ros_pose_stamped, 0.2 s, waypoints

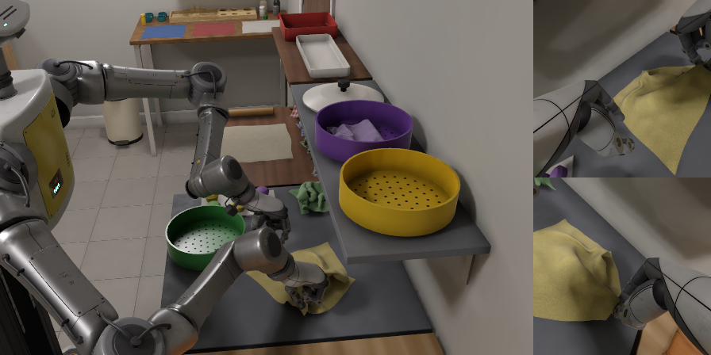R 664 -190 39, 0 0 -100, 98 20 0, 0, tips 17 43 132, 18 59 134, 7 48 67, -11 46 60. L 605 1 74, 0 0 -100, -100 -9 0, 21, tips 14 -25 134, 16 -77 136, 7 -47 80, -11 -43 71. Base. Camera 524 -1027 919, 6 84 -54, 100 -9 -3
right_pose: {position: {x: 0.6642, y: -0.1903, z: 0.0385}, orientation: {x: -0.633, y: -0.774, z: -0.001, w: 0.000}}
right_gripper: {position: 0.0000}
right_thumb: {thumb_x: 0.0174, thumb_y: 0.0425, thumb_z: 0.1322}
right_index: {index_x: 0.0178, index_y: 0.0587, index_z: 0.1335}
right_middle: {middle_x: 0.0068, middle_y: 0.0484, middle_z: 0.0674}
right_ring: {ring_x: -0.0107, ring_y: 0.0465, ring_z: 0.0600}
left_pose: {position: {x: 0.6052, y: 0.0006, z: 0.0742}, orientation: {x: -0.739, y: 0.674, z: 0.000, w: 0.000}}
left_gripper: {position: 0.0209}
left_thumb: {thumb_x: 0.0143, thumb_y: -0.0247, thumb_z: 0.1342}
left_index: {index_x: 0.0160, index_y: -0.0766, index_z: 0.1358}
left_middle: {middle_x: 0.0070, middle_y: -0.0469, middle_z: 0.0802}
left_ring: {ring_x: -0.0107, ring_y: -0.0434, ring_z: 0.0714}
base: {forward: 0.0000, left: 0.0000, turn_left: 0.000}

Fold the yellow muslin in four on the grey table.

right_pose: {position: {x: 0.6645, y: -0.1920, z: 0.0383}, orientation: {x: -0.578, y: -0.816, z: -0.001, w: 0.001}}
right_gripper: {position: 0.0005}
right_thumb: {thumb_x: 0.0174, thumb_y: 0.0505, thumb_z: 0.1293}
right_index: {index_x: 0.0190, index_y: 0.0509, index_z: 0.1306}
right_middle: {middle_x: 0.0067, middle_y: 0.0477, middle_z: 0.0682}
right_ring: {ring_x: -0.0107, ring_y: 0.0460, ring_z: 0.0604}
left_pose: {position: {x: 0.5900, y: -0.0137, z: 0.0562}, orientation: {x: -0.776, y: 0.631, z: 0.000, w: 0.000}}
left_gripper: {position: 0.0208}
left_thumb: {thumb_x: 0.0139, thumb_y: -0.0248, thumb_z: 0.1342}
left_index: {index_x: 0.0159, index_y: -0.0763, index_z: 0.1358}
left_middle: {middle_x: 0.0069, middle_y: -0.0472, middle_z: 0.0797}
left_ring: {ring_x: -0.0107, ring_y: -0.0433, ring_z: 0.0715}
base: {forward: -0.0002, left: 0.0000, turn_left: 0.000}
